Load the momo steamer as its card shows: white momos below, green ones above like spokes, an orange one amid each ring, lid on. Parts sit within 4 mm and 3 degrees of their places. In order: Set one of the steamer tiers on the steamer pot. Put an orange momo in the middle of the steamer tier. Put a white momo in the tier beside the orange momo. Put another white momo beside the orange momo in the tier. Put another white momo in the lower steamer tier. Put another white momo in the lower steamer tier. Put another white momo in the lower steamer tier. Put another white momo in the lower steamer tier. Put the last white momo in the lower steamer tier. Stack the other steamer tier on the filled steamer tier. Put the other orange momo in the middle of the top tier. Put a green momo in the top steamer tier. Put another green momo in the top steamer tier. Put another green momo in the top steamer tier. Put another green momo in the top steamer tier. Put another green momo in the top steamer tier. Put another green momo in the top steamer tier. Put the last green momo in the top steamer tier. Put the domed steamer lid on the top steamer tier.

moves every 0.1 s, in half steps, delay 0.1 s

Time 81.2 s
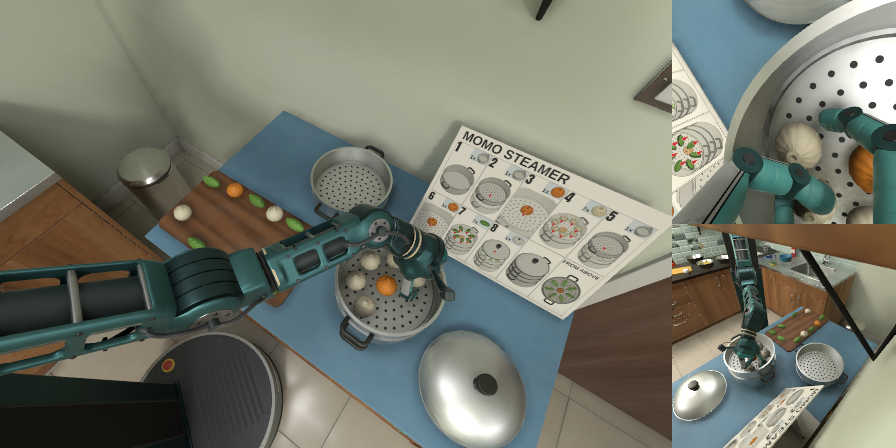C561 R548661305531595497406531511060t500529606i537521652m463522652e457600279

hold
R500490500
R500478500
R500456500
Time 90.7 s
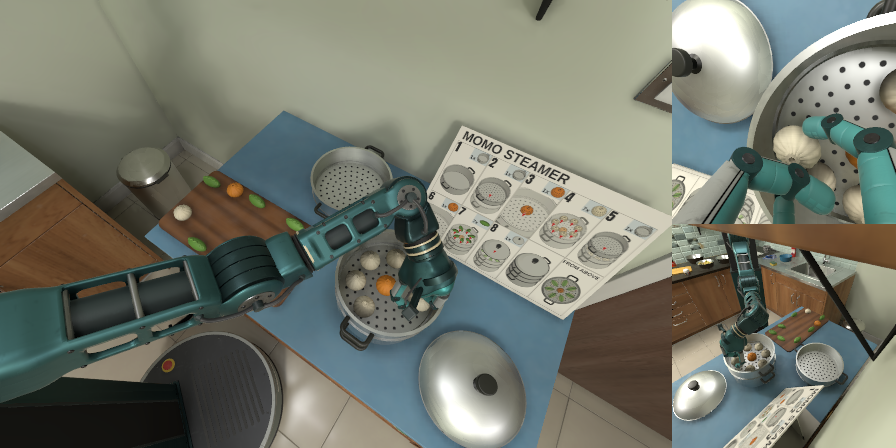C561 R544654288516595474449530581041t500529606i524514652m474515652e468605286

R500528503
R500516500
R500506500
hold
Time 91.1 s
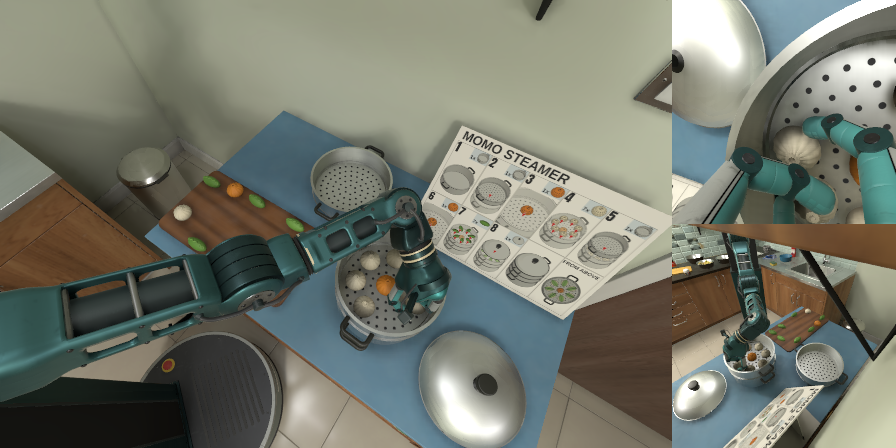C561 R545661288516595474449531581041t500529606i524514652m474515652e468605286

hold
Ri510506500m491505500
Ri512507500m487507500
Ri512507499m488507499
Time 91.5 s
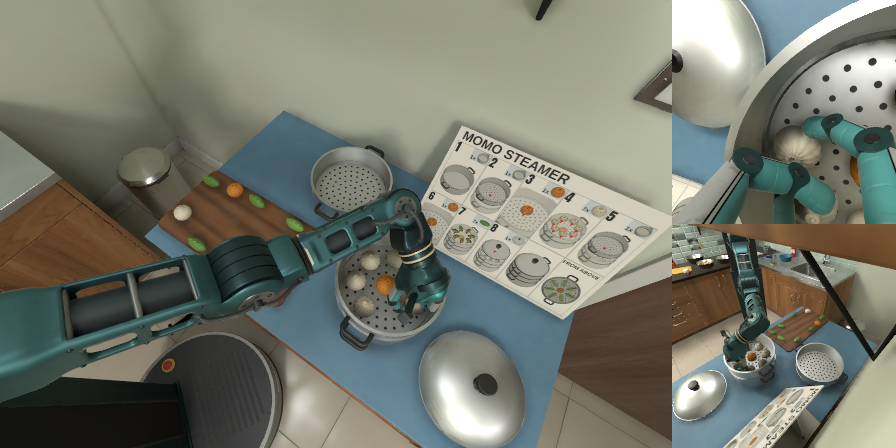C561 R544661288516595474449531581042t500529606i525514652m474515652e468605286

Ri509505500m492504500
Ri502501500m499500500
Ri499500501m502499501
hold
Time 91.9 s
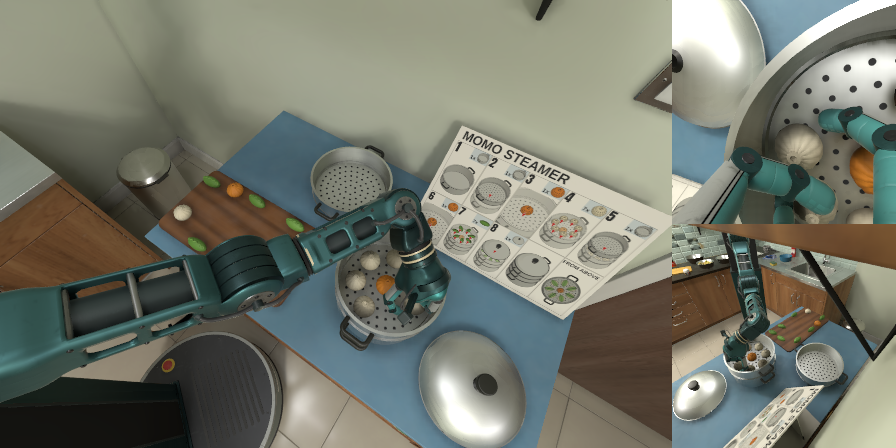C561 R544661288516595474449531581061t500529606i537522652m462522652e468605286

hold
hold
hold
R500496500
R500482500e502480501
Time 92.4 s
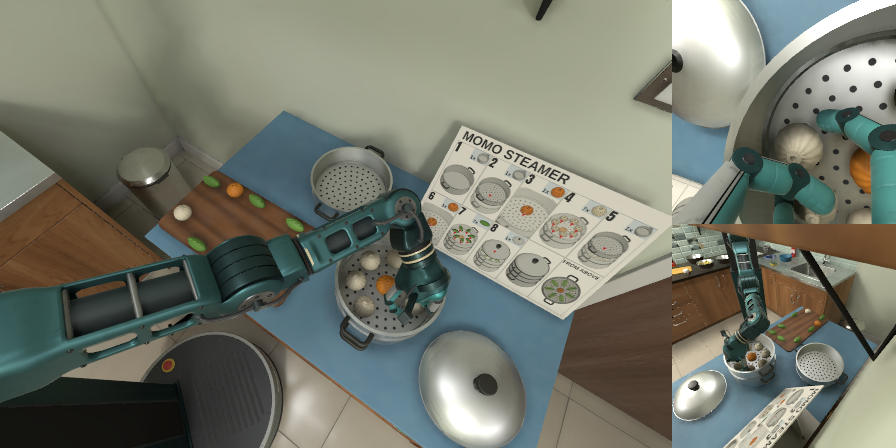C561 R544661288516595474449531581057t500529606i535520652m464521653e468605286

R500466500e502460501
R500450500e502450501
R498446499e500454500
R500444500e500456500
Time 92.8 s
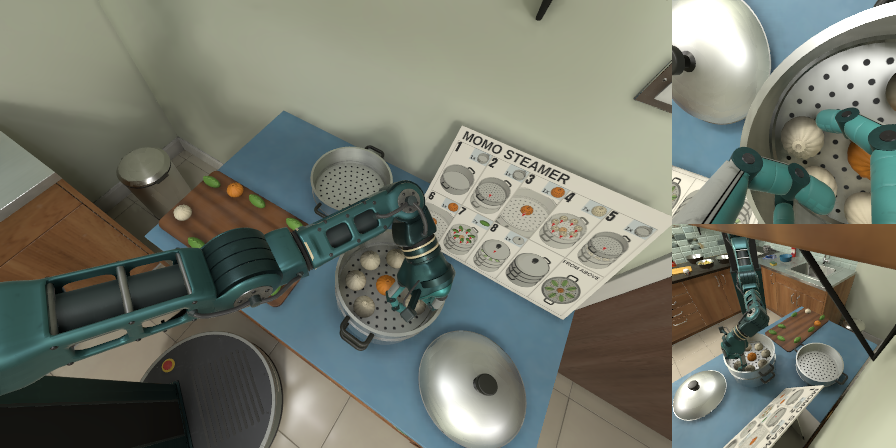C561 R545655288516595474449531581057t500529606i535520652m464521653e468599286

R500450500e500458500
R500464500e502456501
R500480500e502462501
Re502482501
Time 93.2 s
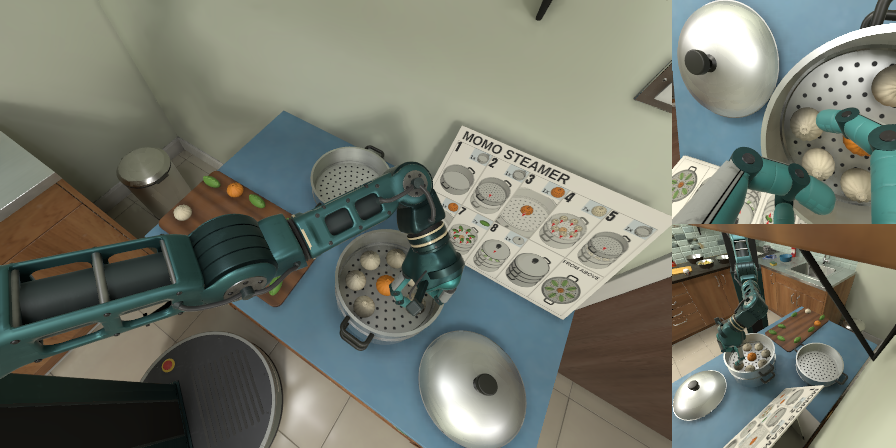C561 R545645288516595474449531581057t500529606i535520652m464521653e468589286

hold
hold
hold
R496490505500504497500
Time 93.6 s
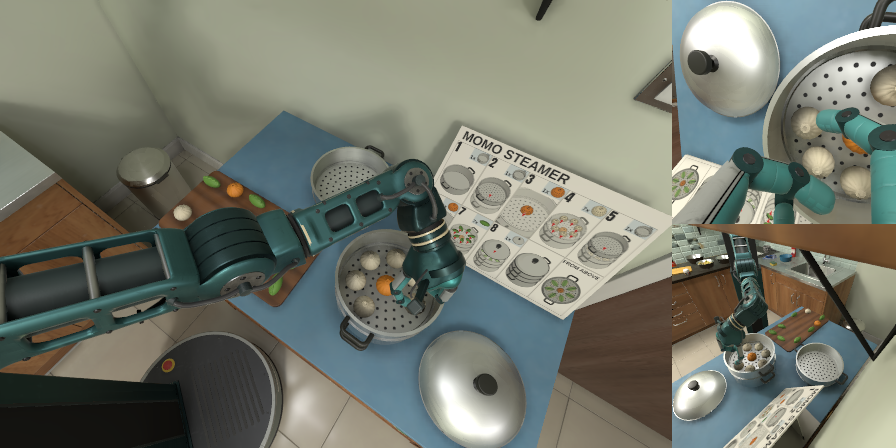C561 R545644288516595474449531581057t500529606i535520652m464521653e468587286

R491480511504508493500
R479476522510516482500
R466478534516524474500
R455488548528532466500
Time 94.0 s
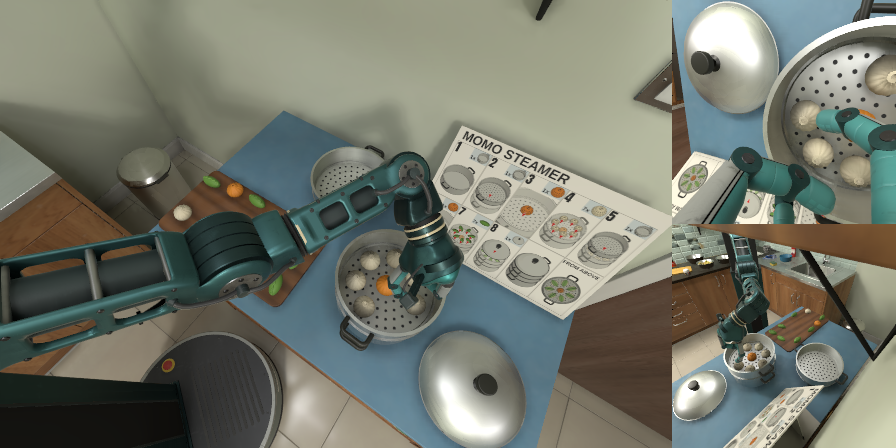C561 R543641290521595476456531585057t500529606i535520652m464521653e466592286

R448500556538538461500
R442508556545540462500
R442510553549538463500
R443512552554534467500
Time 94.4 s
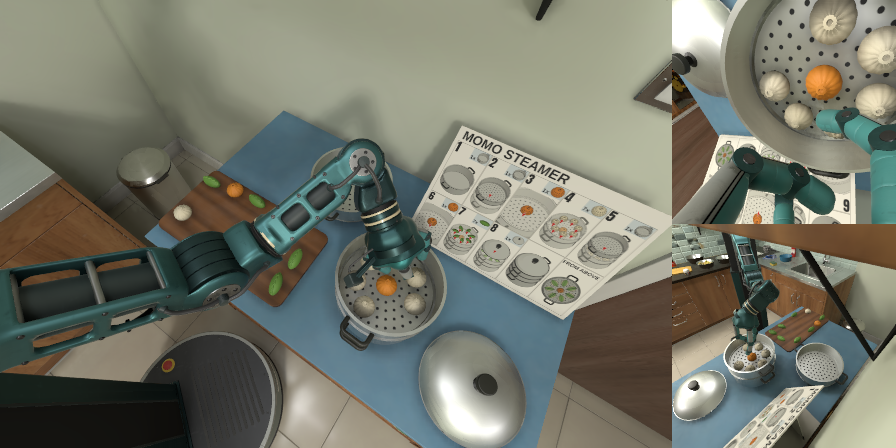C561 R533639301542591492486515598057t500529606i535520652m464521653e454606287

R445514550558528471500
R445514550563524475500
R442516550565522479500
R438514552567520488500
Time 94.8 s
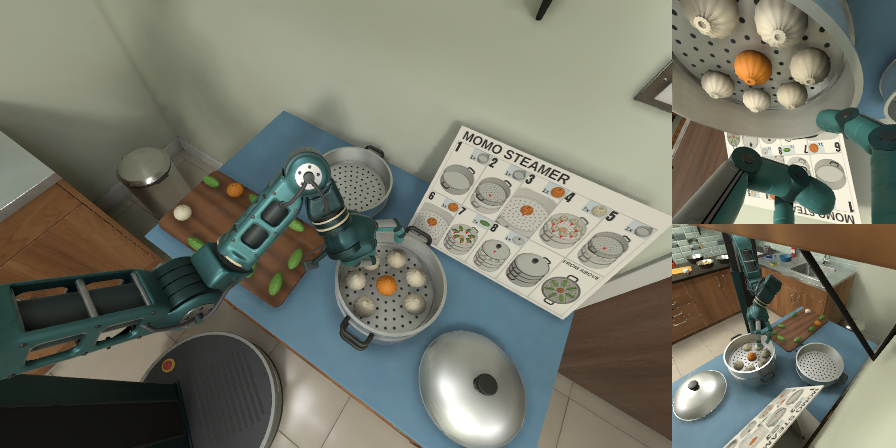C561 R522642313562577517507474596057t500529606i535520652m464521653e441620282

R431514557570518501500
R426512560569518514500
R420512561567516523500
R416516560564516530500
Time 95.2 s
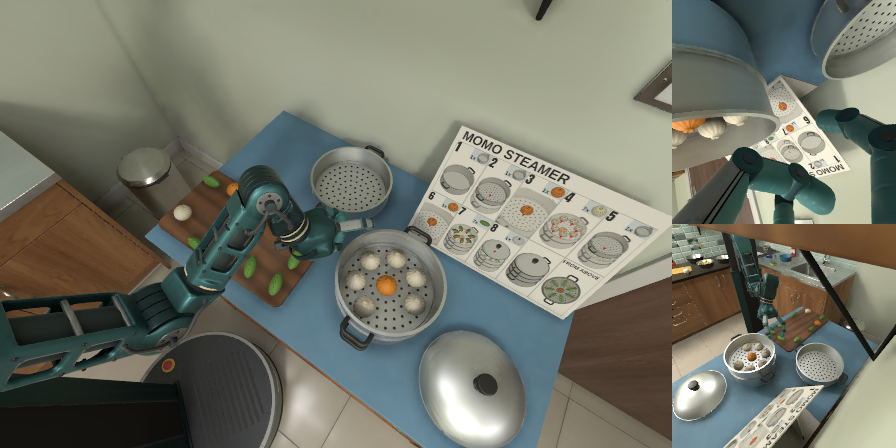C561 R507644325567562541519432571057t500529606i535520652m464521653e429628275

R410522558560516537500
R406526557554518545500
R402528554544520553500
R401526550535524558500
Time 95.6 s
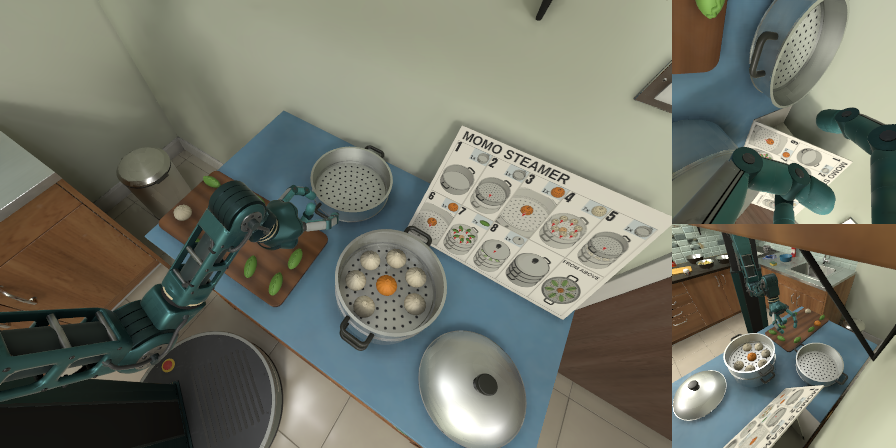C561 R488648338559556558546418533057t500529606i535520652m464521653e421632270

R398524547527528562500
R395522545515534563500
R393522543508536562500
R392522542502542559500
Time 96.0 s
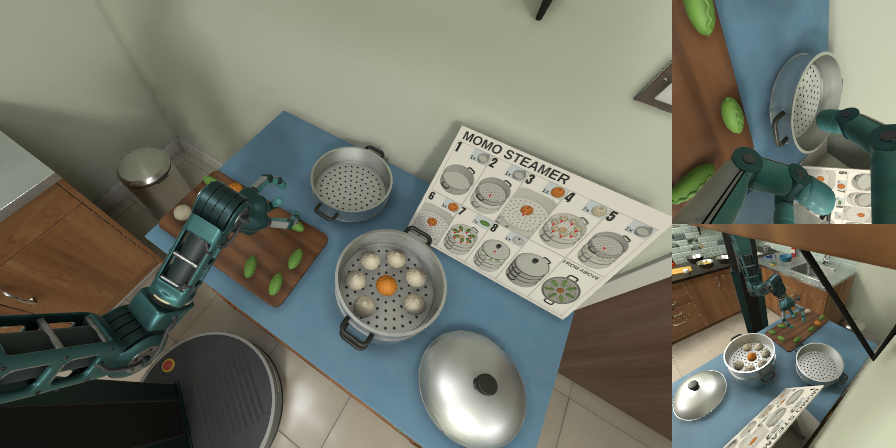C561 R466654347546567558581441505057t500529606i535520652m464521653e416634269

R390524538495546556500
R387524535488550552500
R386524533481552547500
R383526530475554542500
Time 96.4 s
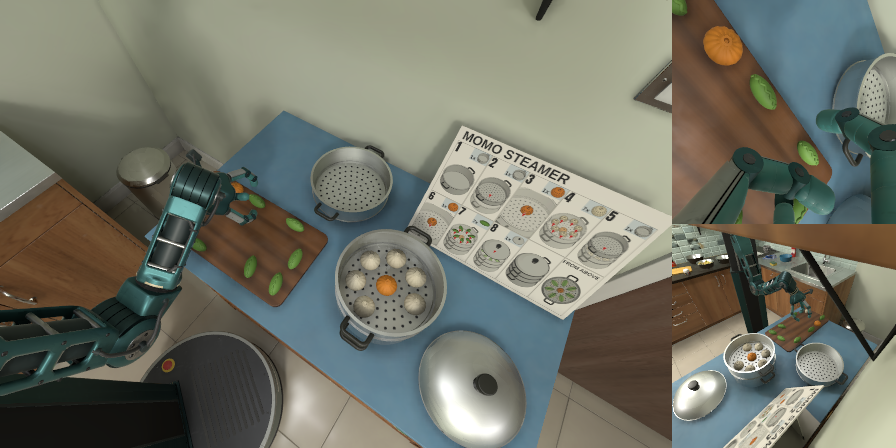C561 R443659355532584543594476476057t500529606i535520652m464521653e412633273

R382526529470556535500
R380530525467558527500
R380532522465558520500
R388532515464552512500
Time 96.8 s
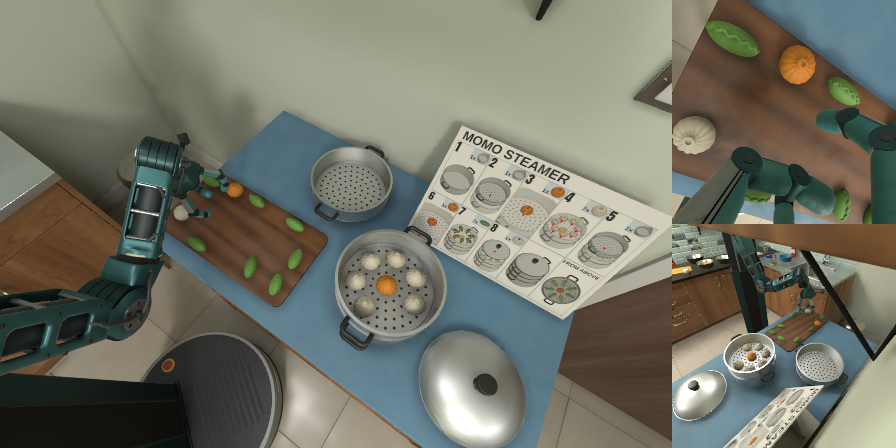C561 R418665360521597513581490443057t500529606i535520652m464521653e407631282

R402528511468546507500
R428520505476534503500
R456512502486520501500
R482504500494508500500
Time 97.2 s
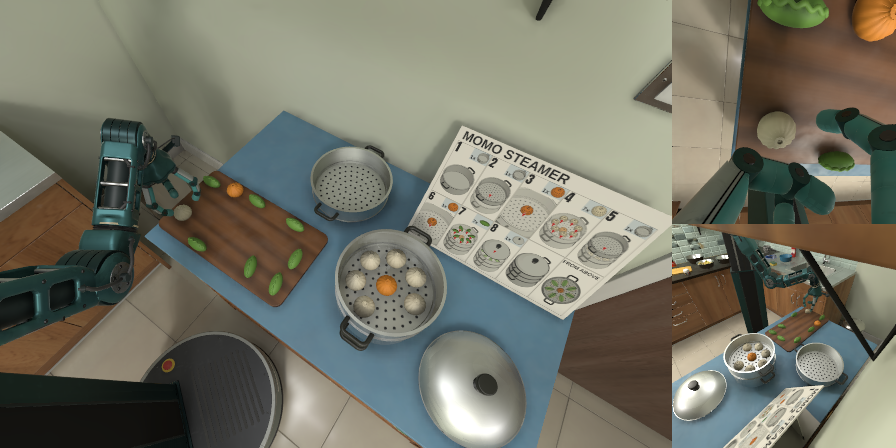C561 R397671362515598484560478423057t500529606i535520652m464521653e399626293

hold
R500500500500500500500
hold
R500500500
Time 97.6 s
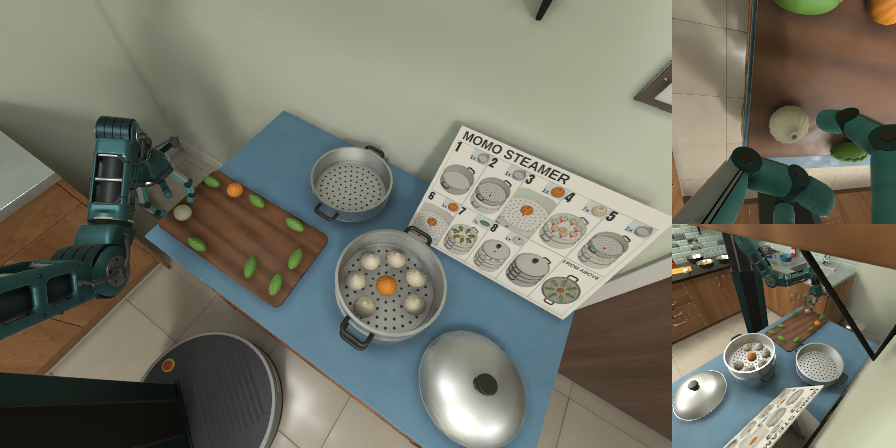C561 R395672362514597480557476421057t500529606i535520652m464521653e398625295

R500504500
R500524500
R500544500
R500544500
